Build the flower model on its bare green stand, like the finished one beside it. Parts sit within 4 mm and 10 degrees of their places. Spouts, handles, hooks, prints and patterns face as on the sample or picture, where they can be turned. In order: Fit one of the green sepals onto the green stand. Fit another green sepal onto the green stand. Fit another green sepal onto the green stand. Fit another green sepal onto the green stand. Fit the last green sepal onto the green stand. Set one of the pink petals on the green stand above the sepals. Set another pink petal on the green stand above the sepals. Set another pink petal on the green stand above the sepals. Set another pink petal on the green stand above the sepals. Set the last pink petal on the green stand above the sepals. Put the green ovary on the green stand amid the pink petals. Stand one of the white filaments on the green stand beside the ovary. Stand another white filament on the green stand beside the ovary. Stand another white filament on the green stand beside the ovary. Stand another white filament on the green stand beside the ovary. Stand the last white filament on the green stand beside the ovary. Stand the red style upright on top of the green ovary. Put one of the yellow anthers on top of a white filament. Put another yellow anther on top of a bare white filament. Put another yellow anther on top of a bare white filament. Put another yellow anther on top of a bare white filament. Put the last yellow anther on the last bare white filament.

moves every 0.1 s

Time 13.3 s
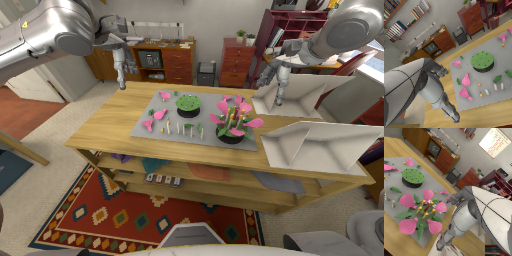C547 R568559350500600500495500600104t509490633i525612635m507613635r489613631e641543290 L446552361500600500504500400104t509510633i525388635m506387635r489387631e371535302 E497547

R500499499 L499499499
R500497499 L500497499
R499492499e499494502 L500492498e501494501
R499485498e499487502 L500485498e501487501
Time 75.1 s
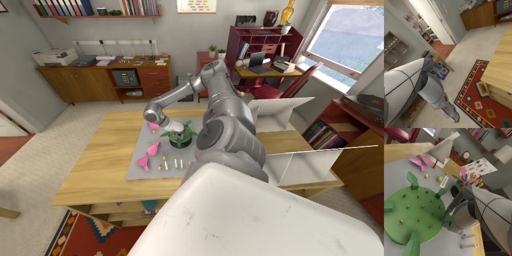C545 R483646376504600499600496497004t516535633i518562635m507549567r488546560e527556382 L359553245500600500590500456104t509510633i525388635m506387635r489387631e376536151 E435545

R500509499499505498500t505529488
R500510499t505529488
R501508499t505529488
R501507499t504528489
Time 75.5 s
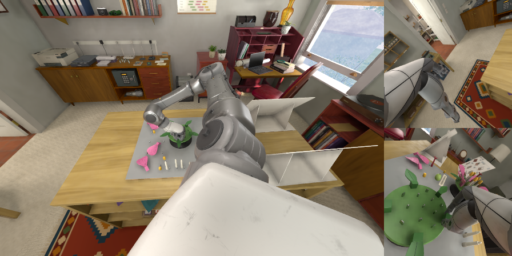C545 R483649376505600499600495494003t516536633i518562635m507549568r488546560e526558383 L359553245500600500590500456104t509510633i525388635m506387635r489387631e376536151 E435545

Rt504528489
hold
Rt503528489i505472486
Rt503528489
Rt502521493i504478491
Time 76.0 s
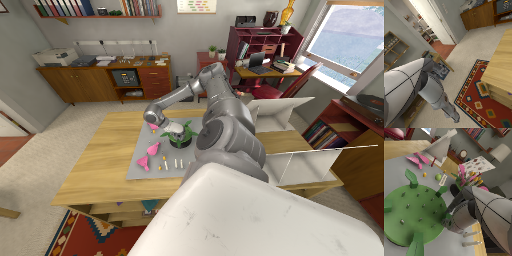C545 R483649376505600499600495494003t516536633i518562635m507549568r488546560e526559383 L359553245500600500590500456104t509510633i525388635m506387635r489387631e376536151 E435545

R501502499t500507498i501492498
R501499499t500499500i499500500
R501499499i499500500
Ri500500499
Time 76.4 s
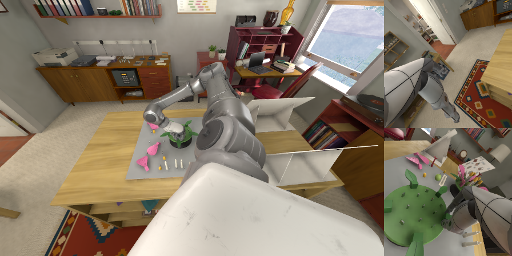C545 R483648376505600499600495494006t516534633i517564636m507549568r488546560e526558382 L359553245500600500590500456104t509510633i525388635m506387635r489387631e376536151 E435545

R501499498t500499500i500500499
R501498498t500498500i500502500
R500496498t499493500i499508500m500499503r500499503
R500493499500499500500t498490500i499512500m500499505r500499505
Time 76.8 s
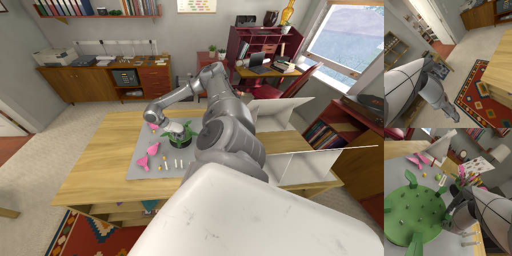C545 R483648376505600499600495494009t516532633i517566635m507549568r488546560e526558382 L359553245500600500590500456104t509510633i525388635m506387635r489387631e376536151 E435545

R499483498499497499500t499494500i499509500m500499508r501499506
R495475495496495498500r501499506
R482477487493492497500m499500506r500499505e480497501
R469486478491488495500t500501501m499499504r500499504e462501501
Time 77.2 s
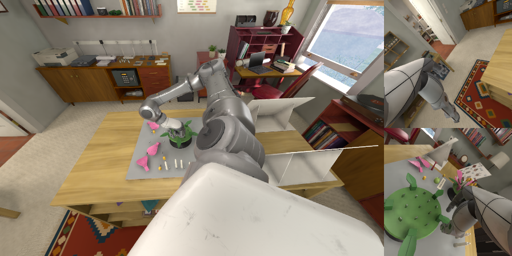C545 R479640373508599493600492502021t514525633i516576635m507547577r489544568e523555383 L359553245500600500590500456104t509510633i525388635m506387635r489387631e376536151 E435545

R461498474489486495500m500500502r500499503e448503499
R459508472488486495500m500500502e441504495
R461513473488487496500e440503491
R463515473488487497500e443501488
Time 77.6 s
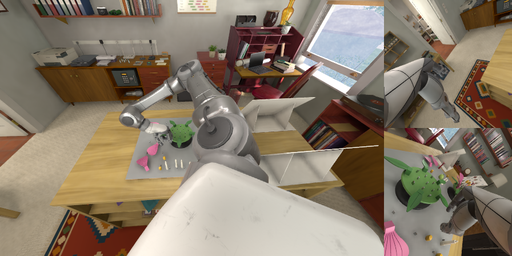C545 R463642362518596479596487524020t514526634i516576635m507547580r489543571e501556381 L359553245500600500590500456104t509510633i525388635m506387635r489387631e377536151 E435545

R464516473488487498500e446504485
R462515473488487499500e450510482
R462516473487487499500e453516479
R463518474487488499500e460521478
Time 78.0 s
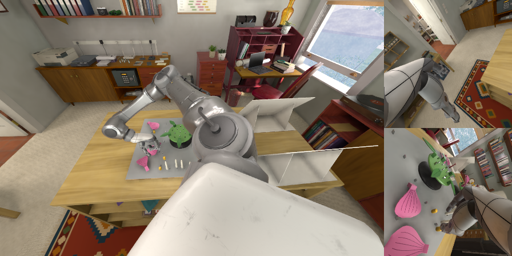C545 R449648352525591467590490542020t514526634i516576635m507547580r489543571e479560374 L360553245500600500590500456104t509510633i525388635m506387635r489387631e377536151 E435545

R468518477488489500500
R475519481490491501500
R484518488493494501500
R493515494495496501500
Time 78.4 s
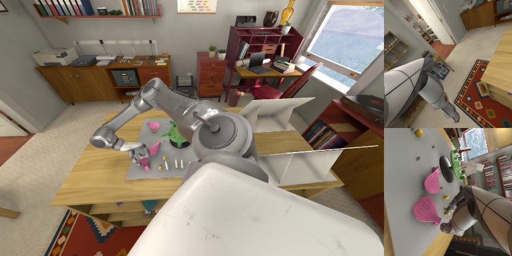C545 R436656342532584457583497556020t514526634i516576635m507547580r489543571e468568366 L360553245500600500590500456104t509510633i525388635m506387635r489387631e377536151 E435545

R499508498
hold
hold
hold
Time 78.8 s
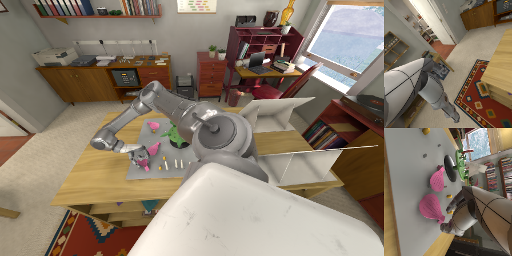C545 R435659342533583455581500558020t514526634i516576635m507547580r489543571e467570365 L360553245500600500590500456104t509510633i525388635m506387635r489387631e377536151 E435545

hold
hold
R501500500
hold
R502500500
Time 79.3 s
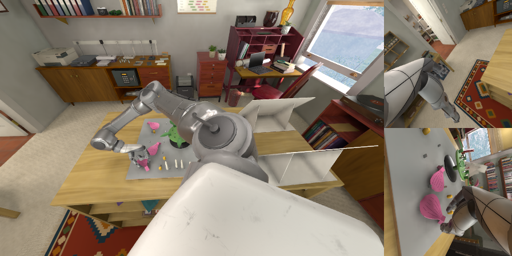C545 R435659342533583455581500558020t514526634i516576635m507547580r489543571e467570365 L360553245500600500590500456104t509510633i525388635m506387635r489387631e377536151 E435545

hold
hold
hold
R503506496t501504500i500497500
R506512493t501506500i500496500
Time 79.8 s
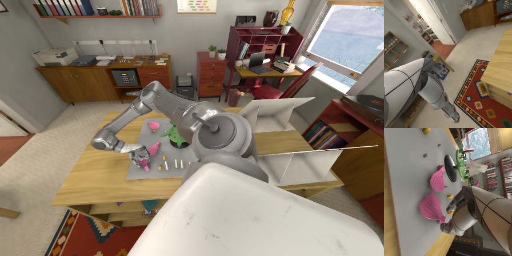C545 R435660341533583455581500558018t515527634i516576635m507547580r489543571e467571365 L360553245500600500590500456104t509510633i525388635m506387635r489387631e377536151 E435545

R506511493i500496500
R504506495t501505500i500495500
R503502498t501504500i500495500
R502500499t501504500i500495500
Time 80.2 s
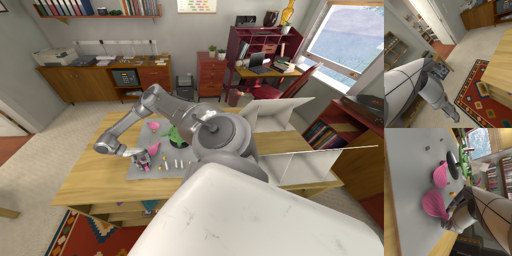C545 R437664339533583455581500558009t516533634i517570635m507547580r489543571e467573365 L360553245500600500590500456104t509510633i525388635m506387635r489387631e377536151 E435545

Rt501504500i500495500
Rt501504500i500495500
Rt500502500i500497500
Rt501511496i502489496m500500499r500500499
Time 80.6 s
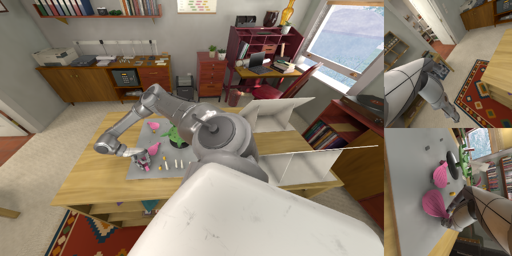C545 R437664339533583455581500558004t516536635i517567636m507547580r489543571e467573365 L360553245500600500590500456104t509510633i525388635m506387635r489387631e377536151 E435545

Rt502522491i504478491m500500496r500500497
Rt503530486i505471486
R501498500t503529487i505472487m500500497r500500497
R501495500500499501500t503528488m500500497r500500497
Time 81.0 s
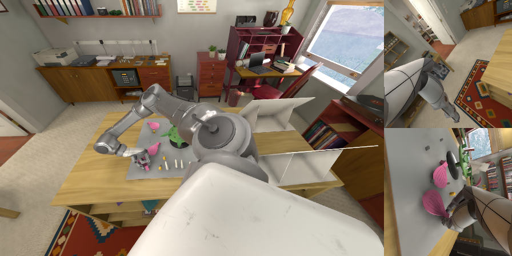C545 R437664339533583455581500558000t517540633i518564635m507547576r489543568e467573365 L360553245500600500590500456104t509510633i525388635m506387635r489387631e377536151 E435545

R502485501501498503500t502527489i504472487m500500497r500500497
R504474503503497505500t502526489m500500497r500500497
R510467512504494508500t502526488m500500497r500501497
R516465523506491511500t502526488m500500497r500501497
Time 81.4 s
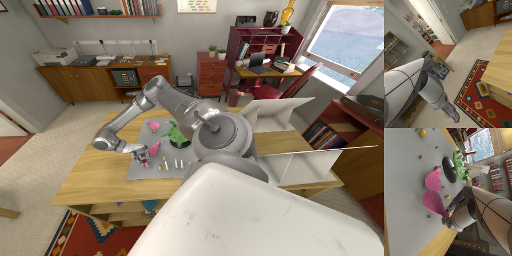C545 R439655342529587460578504563000t517540633i518564635m507547572r489544564e472564370 L360553245500600500590500456104t509510633i525388635m506387635r489387631e377536151 E435545

R521469531507490512500t502526489m500500497r500501497
R523475535507490512500t502526489m500500497r500501498
R524481538507490511500t502526489m500501498
R525484539508490511500t502526489m500501498r500502499
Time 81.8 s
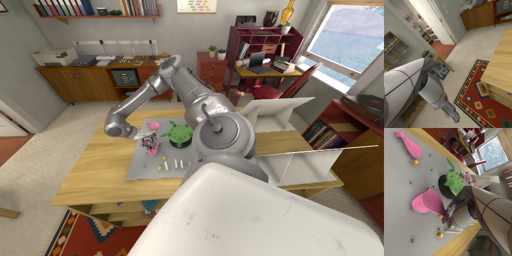C545 R447644357517595473566510574000t517541633i518564635m507548569r489545561e489549379 L360553245500600500590500456104t509510633i525388635m506387635r489387631e376536150 E435545

R525486539509489511500t502526489m500501499
R525486539509489510500t502526489
R525486539509489509500t503526489
R525486539510489510500t503526489
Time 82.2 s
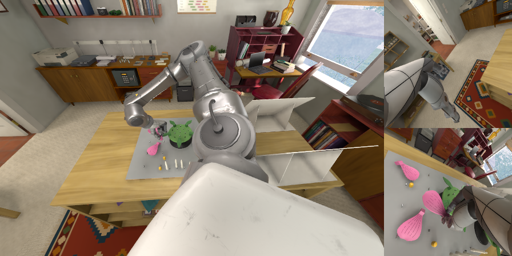C545 R457639375505599487551509585000t517541633i518564635m507548568r489547560e509539382 L360553245500600500590500456104t509510633i525388635m506387635r489387631e376536150 E435545

R525488539510489510500t503526489
R525491538510490509500t503526489i504472487e541484497
R523498534510491507500t503526489e531489496
R518506527509492506500t503526489
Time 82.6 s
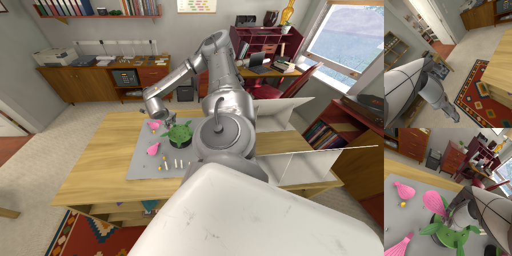C545 R467636392493600501537502593000t517540633i518564635m507548568r489547560e527532381 L359553245500600500590500456104t509510633i525388635m506387635r489387631e376536151 E435545

R511512516507494505500t503526488
R506513506505496503500t503526488
R502508500t503526488
Rt503526489
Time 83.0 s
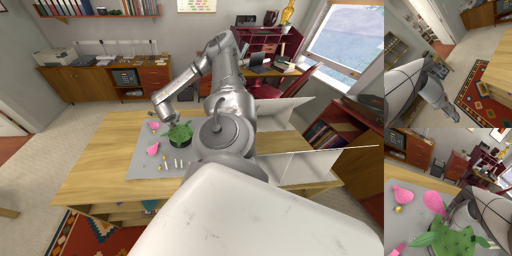C545 R470640397488599507530497595000t517541633i518564635m507548568r489547560e531533381 L359552245500600500590500456104t509510633i525388635m506387635r489387631e376536151 E435545

R500499499t503526489
Rt503526489
Rt503526489
R501501498t503526489
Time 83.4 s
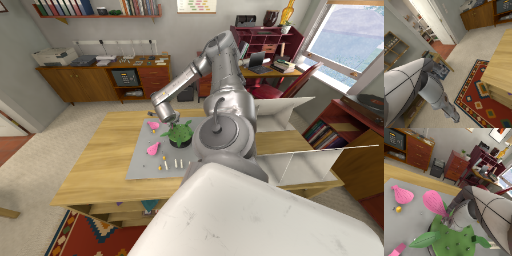C545 R470640397488599508530496595000t517540633i518563635m507548568r489547560e530533381 L359552245500600500590500456104t509510633i525388635m506387635r489387631e376536151 E435545

R500504497t503526488
R500504497t503526488
R501502498t503526488
R501503498t503526489
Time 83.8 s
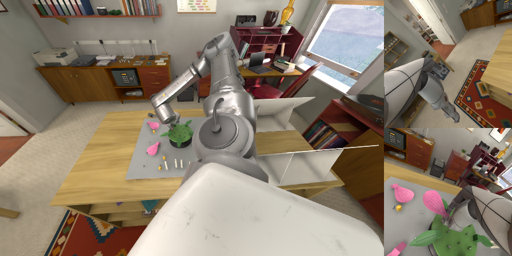C545 R470642397488599508531496595000t517541633i518564635m507548568r489547560e530534381 L359552245500600500590500456104t509510633i525388635m506387635r489387631e376536151 E435545

R501504498t503526489
Rt503526489
Rt503526489
R500501499t503526488
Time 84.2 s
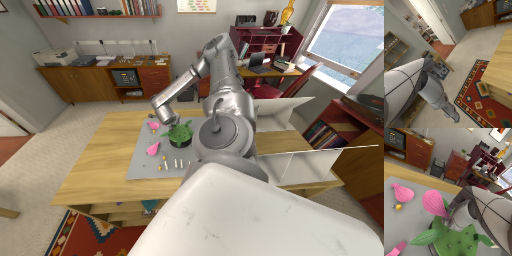C545 R470643397488599508531496595001t517540634i518564635m507548568r489547560e529535381 L359552245500600500590500456104t509510633i525388635m506387635r489387631e376536151 E435545

Rt503527488
Rt503527488
Rt504528488
R501498498t504528488
